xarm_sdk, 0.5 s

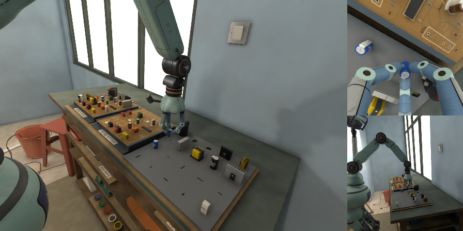R 493 -26 865, 0 0 -100, 100 0 0, 14, tips 0 -15 146, 13 8 146, -13 7 146. Base. Camera 64 -404 1197, 69 59 -42, 68 -73 9
arm.set_servo_cartesian([493.1, -25.9, 865.2, 179.8, 0.0, 90.1])
arm.set_gripper_position(86)
arm.move_thumb(0.0, -15.3, 146.4)
arm.move_index(13.4, 7.7, 146.4)
arm.move_middle(-13.0, 6.9, 146.4)
base.move(0.0, 0.0, 0.0)

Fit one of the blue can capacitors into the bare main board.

arm.set_servo_cartesian([501.8, 80.8, 921.6, 179.8, 0.0, 90.1])
arm.set_gripper_position(0)
arm.move_thumb(0.0, -12.5, 145.0)
arm.move_index(9.3, 5.5, 144.0)
arm.move_middle(-8.8, 4.9, 144.2)
base.move(-0.2, -0.1, 0.0)
